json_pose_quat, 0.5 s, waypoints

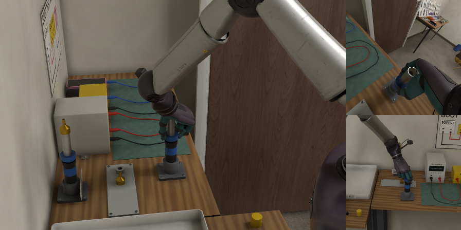R 579 -163 133, 26 -9 -96, -52 -85 -7, 32, tips 14 21 124, 23 67 125, 6 69 126, -10 42 56, -22 42 51. Camera 114 806 779, 38 -79 -48, -90 -44 1
{"arm": {"position": [0.579, -0.163, 0.133], "rotation": [0.006, 0.951, -0.275, 0.141], "gripper": 0.032, "thumb": [0.014, 0.021, 0.124], "index": [0.023, 0.067, 0.125], "middle": [0.006, 0.069, 0.126], "ring": [-0.010, 0.042, 0.056], "little": [-0.022, 0.042, 0.051]}}

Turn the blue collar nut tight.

{"arm": {"position": [0.580, -0.159, 0.132], "rotation": [0.073, 0.674, -0.726, 0.115], "gripper": 0.017, "thumb": [0.017, 0.043, 0.119], "index": [0.022, 0.057, 0.122], "middle": [0.006, 0.058, 0.121], "ring": [-0.011, 0.042, 0.056], "little": [-0.021, 0.042, 0.051]}}
